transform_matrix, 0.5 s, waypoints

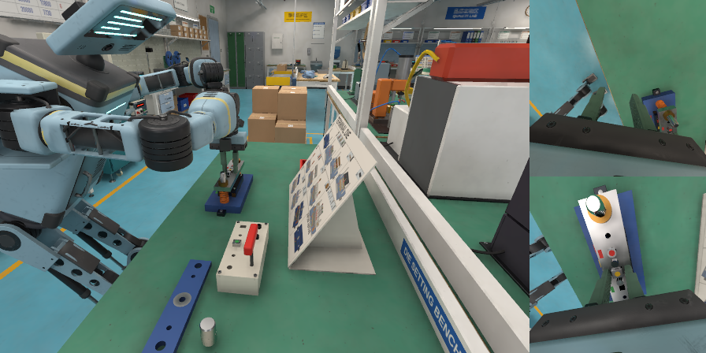R 510 -79 95, 1 1 -100, 96 -27 1, 25. L 463 182 166, 0 -1 -100, 71 -71 1, 45. Base. Camera 506 -918 449, 13 90 -42, 99 -14 0
right matrix: 0.268 0.963 0.010 0.510 0.963 -0.268 0.013 -0.079 0.015 0.006 -1.000 0.095; gripper: 0.025
left matrix: 0.707 0.707 -0.001 0.463 0.707 -0.707 -0.009 0.182 -0.007 0.006 -1.000 0.166; gripper: 0.045
base: 0.000 0.000 0.000

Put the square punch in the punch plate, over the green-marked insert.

right matrix: 0.268 0.963 0.010 0.509 0.963 -0.268 0.012 -0.088 0.015 0.006 -1.000 0.124
left matrix: 0.707 0.707 -0.001 0.463 0.707 -0.707 -0.010 0.182 -0.007 0.006 -1.000 0.166
